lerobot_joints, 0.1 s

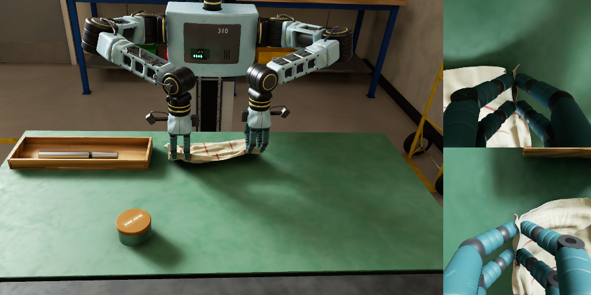R joints 104 26 -108 86 101 -78 -125, 523 -95 64, 4 0 -100, -100 -3 -4, 0, tips 18 -4 132, 19 10 131, -19 5 132, -19 -10 132. L joints 102 36 -104 98 -84 81 67, 489 126 64, 4 0 -100, 99 11 4, 0, tips 19 4 132, 19 -10 132, -19 -9 132, -19 5 132. Torso joints 655. Base. Camera 1448 -41 706, -83 6 -56, 4 100 4
{"right_j1.pos": 103.8, "right_j2.pos": 25.6, "right_j3.pos": -108.2, "right_j4.pos": 85.5, "right_j5.pos": 101.5, "right_j6.pos": -77.8, "right_j7.pos": -124.7, "right_grip.pos": 0, "right_thumb_x.pos": 18.3, "right_thumb_y.pos": -4.2, "right_thumb_z.pos": 131.6, "right_index_x.pos": 18.6, "right_index_y.pos": 10.2, "right_index_z.pos": 131.4, "right_middle_x.pos": -18.6, "right_middle_y.pos": 5.4, "right_middle_z.pos": 131.7, "right_ring_x.pos": -18.6, "right_ring_y.pos": -9.7, "right_ring_z.pos": 132.0, "left_j1.pos": 101.7, "left_j2.pos": 36.1, "left_j3.pos": -103.8, "left_j4.pos": 98.4, "left_j5.pos": -83.8, "left_j6.pos": 80.6, "left_j7.pos": 67.3, "left_grip.pos": 0, "left_thumb_x.pos": 18.8, "left_thumb_y.pos": 3.9, "left_thumb_z.pos": 131.9, "left_index_x.pos": 18.6, "left_index_y.pos": -9.9, "left_index_z.pos": 131.7, "left_middle_x.pos": -18.6, "left_middle_y.pos": -9.0, "left_middle_z.pos": 132.2, "left_ring_x.pos": -18.6, "left_ring_y.pos": 5.3, "left_ring_z.pos": 132.5, "t1.pos": 655.0, "forward.pos": 0.0, "left.pos": 0.0, "turn_left.pos": 0.0}

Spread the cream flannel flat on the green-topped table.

{"right_j1.pos": 109.7, "right_j2.pos": 26.9, "right_j3.pos": -107.4, "right_j4.pos": 87.6, "right_j5.pos": 103.8, "right_j6.pos": -80.3, "right_j7.pos": -122.7, "right_grip.pos": 0, "right_thumb_x.pos": 19.1, "right_thumb_y.pos": 28.3, "right_thumb_z.pos": 106.8, "right_index_x.pos": 18.6, "right_index_y.pos": -34.5, "right_index_z.pos": 93.6, "right_middle_x.pos": -18.6, "right_middle_y.pos": -37.3, "right_middle_z.pos": 91.9, "right_ring_x.pos": -18.6, "right_ring_y.pos": 36.0, "right_ring_z.pos": 92.1, "left_j1.pos": 105.1, "left_j2.pos": 34.6, "left_j3.pos": -101.1, "left_j4.pos": 93.7, "left_j5.pos": -81.8, "left_j6.pos": 84.4, "left_j7.pos": 59.4, "left_grip.pos": 0, "left_thumb_x.pos": 18.7, "left_thumb_y.pos": -28.4, "left_thumb_z.pos": 106.3, "left_index_x.pos": 18.6, "left_index_y.pos": 35.3, "left_index_z.pos": 92.0, "left_middle_x.pos": -18.6, "left_middle_y.pos": 36.4, "left_middle_z.pos": 91.5, "left_ring_x.pos": -18.6, "left_ring_y.pos": -39.2, "left_ring_z.pos": 89.7, "t1.pos": 654.3, "forward.pos": 0.0, "left.pos": 0.1, "turn_left.pos": 0.0}
